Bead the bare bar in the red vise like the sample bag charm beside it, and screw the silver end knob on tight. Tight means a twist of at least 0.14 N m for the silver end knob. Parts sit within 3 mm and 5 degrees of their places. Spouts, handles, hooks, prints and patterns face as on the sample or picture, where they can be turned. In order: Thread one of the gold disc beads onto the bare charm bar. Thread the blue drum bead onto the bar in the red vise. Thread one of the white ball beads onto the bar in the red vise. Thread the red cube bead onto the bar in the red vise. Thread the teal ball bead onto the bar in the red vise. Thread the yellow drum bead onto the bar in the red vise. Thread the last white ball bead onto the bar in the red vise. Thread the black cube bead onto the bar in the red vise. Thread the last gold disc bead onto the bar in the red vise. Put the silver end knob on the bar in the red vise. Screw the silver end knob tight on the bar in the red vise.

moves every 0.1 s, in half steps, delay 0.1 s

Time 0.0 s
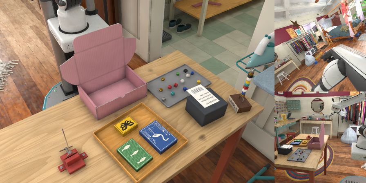C543 R414594487459546421410491542136t521485675i530648677m506649678r482650673l460647646e397545592

hold
B504499502
B515495506
B531491511
B544487515
R501502491 B551485519
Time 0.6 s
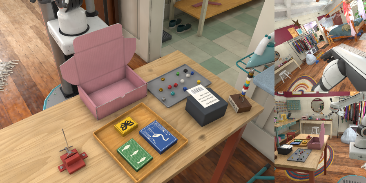C543 R418593479461546420409492540136t521485675i530649677m506649678r482650673l460647646e398545586

B553484520
B552485519
B545487516
B535490513
B520494508
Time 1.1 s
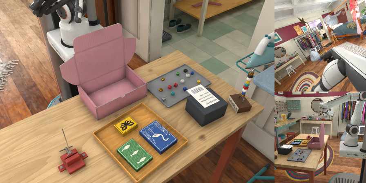C543 R433594452466546418406491534136t521484675i530649677m506649678r482650673l460647646e406545557

hold
hold
hold
hold
hold
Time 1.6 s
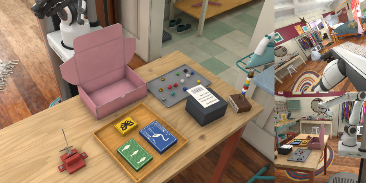C543 R435593450467546418406491533136t521484675i530649677m506649678r482650673l460647646e408545552

hold
hold
hold
Ri498500500m500482500r500493501l500499500
Ri495500500m500446486r500461498l502479508
Ri493500499m502421453r502416467l507436502
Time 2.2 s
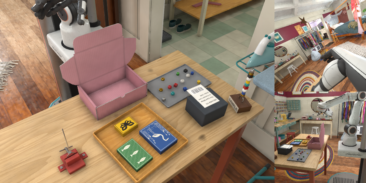C543 R435594450467546418406491533136t521485675i530649677m506646678r482649673l460647646e408545552

Ri494500499m503435432r503418431l510412468
Rm503468444r502453431l507433435
Rr501488458l503473440
Rm500499492r501499489l500499468
Rr501500497l501500494
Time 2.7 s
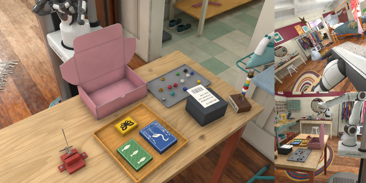C543 R435594450467546418406491533100t521484675i522648676m509562608r485557602l469554594e408545552

Rr501500497l501500497
hold
Rr500500497
Rr500500497l500501499
hold
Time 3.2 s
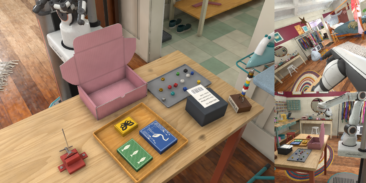C543 R435594450467546418406491533100t521484675i522648676m508562606r486557596l470555585e408545552

Rr500500498
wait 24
R506500498502498499500t500504501i499489502
R517500494506498500500t500509501i499483502
R534502488515496499500t500511501i500482501
R549506483520494497500t500513500i500487500
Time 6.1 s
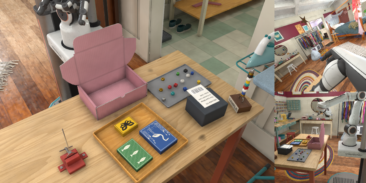C543 R438594449468549419406490532086t522491676i521635678m508562606r486557594l469556585e409544551

R569508480524492496500t500512500i500488500
R584512479528490495500t500513500i500486500
R591518483528488496500t500513500i500487498
R595524486528488495500t500512500i500487490
R594528490526488495500t499511500i501487482
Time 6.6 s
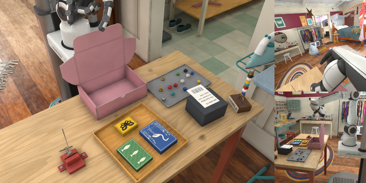C543 R459598445475568431403487522056t522511677i521613676m508562606r486557594l469556585e422543542

R593532493526486495500t500510497i502489482
R593538499523486494500t500510490i502490488
R588542503521488495500t501511483i501492496
R587546507520488495500t501507485i501497499
R584550511520488495500t501508487i500497500
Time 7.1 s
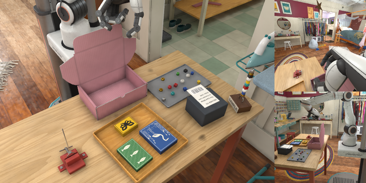C543 R485609445483583447401486510029t522528664i524596657m508562605r486557594l469556585e439545532

R580556516518488496500t501510494
R578560522516488497500t499500502i500497499m500500499r500501499l501500499
R575564527514488497500t500497501i500498500m501500500r500501500l501500500
R567564527512488498500t501499498i500499500
R563570533512488498500t501503496m500500501
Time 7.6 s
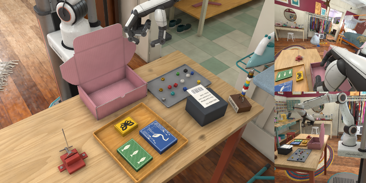C543 R507626451488590458401486499025t523532658i524594656m509562605r486557594l470556584e455551526

R557574535510486499500
R551576537508484499500t500503500
R544578542508484497500t500504499i500497499m500500499r500500498l500500499
R537580546505484496500t500503500i500499500m500501500r500499500l500499500
R532580548505482496500i500499499m500500499r500500499l500500499
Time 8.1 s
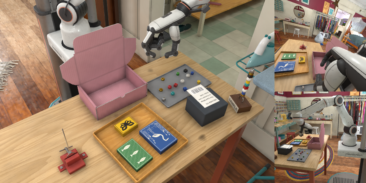C543 R523647461492593464402486486018t524538654i524593656m509562605r486557593l470556584e468557525

R524584551504480494500t501501500i500501500m500500501r500500501l500500501
R517584554503482490500
R509582556504482488500
R505574556504482488500
R496562550506484487500
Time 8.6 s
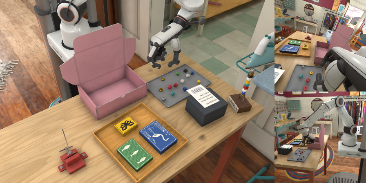C543 R529671475503594465405492469017t524539654i524593656m509562605r486557594l470556585e472559530

R493546541506488487500
R494530530505492490500
R494518519
R496508508504498499500
hold
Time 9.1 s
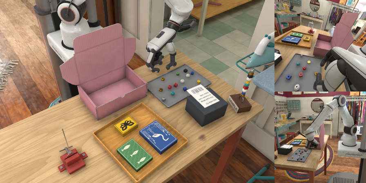C543 R529681484513594468408499462017t524539654i524593656m509562606r486557594l470556585e471558534

hold
hold
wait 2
R496496501
hold
hold
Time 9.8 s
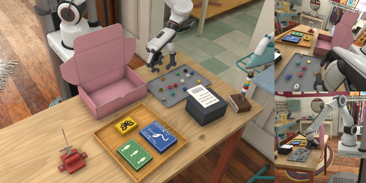C543 R529681484513594469408500462017t525539654i524593656m509562606r486557594l470556585e471557534

R497498499
hold
R497500499
R497512497
R498526494
R499532492497500499500
R499528492
R499516496
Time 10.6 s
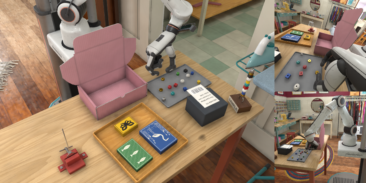C543 R529686483513594469408500462017t525539654i524593656m509562606r486557594l470556585e473559533

R497504499
hold
hold
R497506499t500505500i500496500
R499516496502500499500
R500518494i501495500
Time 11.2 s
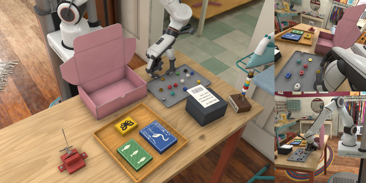C543 R529688482513594468408500462016t525540654i524593656m509562606r486557594l470556585e475560533

R500512494t500502500i501495500
R499506496
Rt500502500i500495500
R498498501t500503500i500495500
Ri500495500
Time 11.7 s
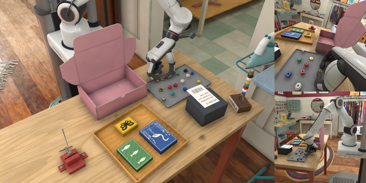C543 R529692481513594469408500462008t525545654i525586656m509562605r486557594l470556585e476562532

Rt500504500i501495500
Rt500504500i501495500
Rt500504500i501495500
Rt500500499i500499499r500500499l500500499
Rt500502498i500497498m500500496r500500496l501500497
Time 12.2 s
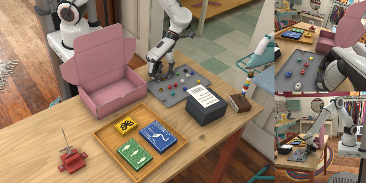C543 R529692481513594469408500462002t524548655i526581658m509562605r486557594l470556585e476562532

R498498501t500503498i500497497m500499495l501501496
R498486501t500505498i500496498r500500496l501501496
R498468501m500500495r500500496l501501496
R497444499m500500495r500500496
R497420499r500500496l500501497
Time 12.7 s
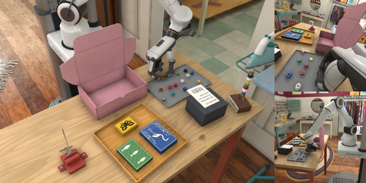C543 R529689481513594469408500461002t524548655i526581657m509561600r486557589l470557580e475560532

R497404497m500500496r500501496l500501497
R494394496
R487394488
R480398479m500502498r499502498l500500499
R472402468
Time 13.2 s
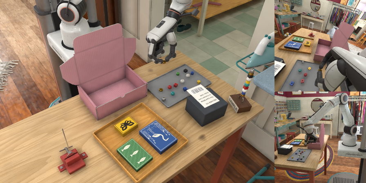C543 R528664480514594470408501461002t524548655i526581657m509561594r486558584l470558576e461552534

R464412458
R450426443
R443438433
R435454423
R432470420
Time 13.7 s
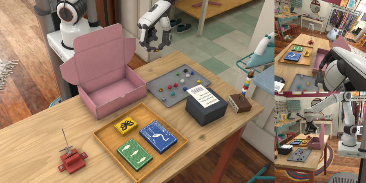C543 R518642467514594470408501461003t524548655i526581657m509563592r486559583l469558575e446546534

R427484418
R429492419496502501500
R427498418
R428500417
R426500416
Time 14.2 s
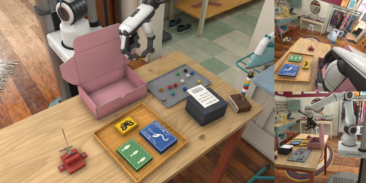C543 R500637445514594469408501461003t524548655i526581657m509563592r486559583l469558575e437544533

R427500418
R427500418
R427502418
R428502417
R428502417
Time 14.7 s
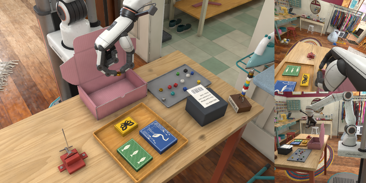C543 R481638423514594470408502461003t524548655i526581657m509563592r486559583l469558575e434544530

R429502419496502501500
R427502418
R427504418
R429506419
R430508421t502504499
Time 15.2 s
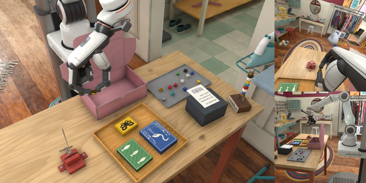C543 R462638400514594469408501462003t524548655i526581657m509563592r486559583l469558575e434546522

R429510419
R434512426
R441514434
R458514453
R473510471
